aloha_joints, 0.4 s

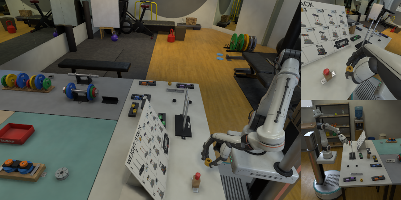R joints -68 -9 130 -69 87 127, 360 281 93, 32 21 -92, 53 -85 -1, 23, tips 21 43 176, 34 85 178, 9 88 178, -14 58 82, -30 58 75. Torso joints 408. Base. Camera 548 890 807, 14 -82 -56, -98 -18 3
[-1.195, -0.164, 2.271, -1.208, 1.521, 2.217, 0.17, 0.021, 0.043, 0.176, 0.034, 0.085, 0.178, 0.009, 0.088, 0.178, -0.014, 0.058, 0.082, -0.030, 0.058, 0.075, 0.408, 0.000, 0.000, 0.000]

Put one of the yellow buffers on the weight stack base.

[-1.050, -0.277, 2.200, -1.252, 1.755, 2.057, 0.06, 0.024, 0.058, 0.172, 0.032, 0.076, 0.175, 0.009, 0.081, 0.175, -0.014, 0.060, 0.079, -0.030, 0.059, 0.072, 0.408, 0.000, 0.000, 0.000]
